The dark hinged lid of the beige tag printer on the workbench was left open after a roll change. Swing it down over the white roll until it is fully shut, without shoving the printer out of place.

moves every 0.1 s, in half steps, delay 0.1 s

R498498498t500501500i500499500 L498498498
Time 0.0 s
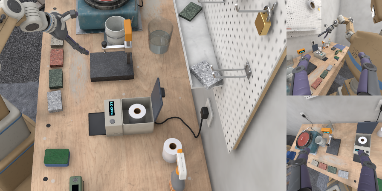C556 R454733473549574546530535411126t500426646i500574647e404678388 L351713557555511417419484444126t500575646i500426647e251701600

R512504502498500500500t500512500i500488500
R534516511496502500500
R560530515494504500500t500510499i500490499
R582544516492506498500t500507499i500490499
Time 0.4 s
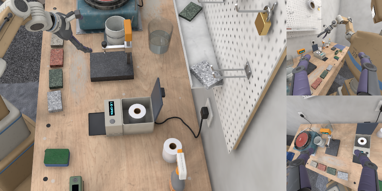C556 R460737475549576543528533410107t500438646i500561647e411678393 L351713557555511417419484444126t500575646i500426647e252701600

R596554508490506498500t500506500i500489500
R596556498490506498500t500506500i500488500
R594556488488508496500t500506500i500488500
R592558480488508496500t500507500i500488500
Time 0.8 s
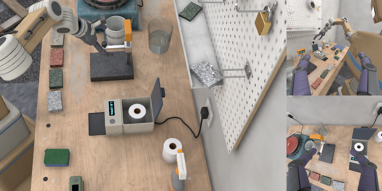C556 R479747476551578536525527407088t500445646i500550647e421680400 L351713558555511417419484444126t500575646i500426647e251701600

R591558474490508498500t500508500i500489500
R589556468490506498500t500508500i500495500
R589556462488506496500t500508500i500496500
R589556458488508496500t500508500
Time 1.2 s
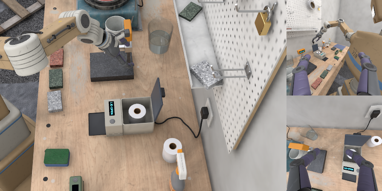C556 R498760470553580527520519404068t500454646i500539647e430685407 L351713557555511417419484444126t500575646i500426647e251701600

R587554456488508496500t500497500
R585550456488508498500t500507500i500485498
R587548456488508498500t500504500i500499500
R591548456486508496500t500511499i500489498
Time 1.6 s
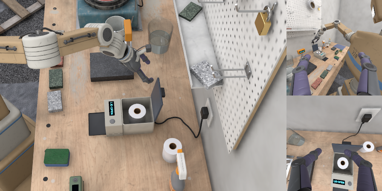C556 R517773460555582516515510402055t500460646i500531646e437691416 L351713557555511417419484444126t500575646i500426647e251701600

R581540464486506496500t500501500i500507501
R565528475490506496500
R538512489494504498500
R514502496
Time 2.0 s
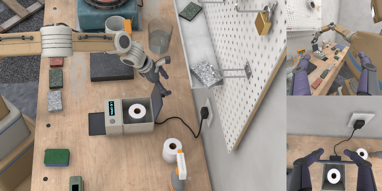C556 R533781453556582506510501400055t500463646i500535647e444699430 L352713557555511417419484444126t500575646i500426647e251701600

hold
hold
R496494500500500498500
hold
